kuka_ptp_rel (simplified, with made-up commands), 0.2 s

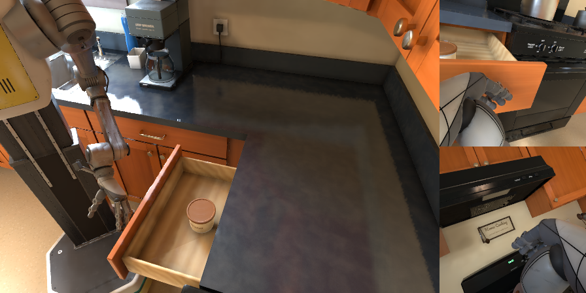R joints 38 28 -15 111 -136 44 -118, 639 16 1316, 25 91 -34, 91 -10 41, 104, tips 9 -10 133, 25 112 135, 7 113 135, -11 113 131. L joints -49 6 -13 112 -160 9 -141, 271 128 816, 46 -55 -69, -76 -65 0, 104, tips 8 14 131, 25 -116 133, 7 -117 133, -11 -117 129. Torso joints 883. Camera 846 239 1568, -64 36 -67, 48 87 1

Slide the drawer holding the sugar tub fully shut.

R: PTP_REL {A1 0.07, A2 -0.03, A3 -0.02, A4 -0.07, A5 -0.02, A6 0.03, A7 0.00}
L: PTP_REL {A1 1.48, A2 0.42, A3 1.36, A4 -0.52, A5 3.42, A6 1.05, A7 -2.37}
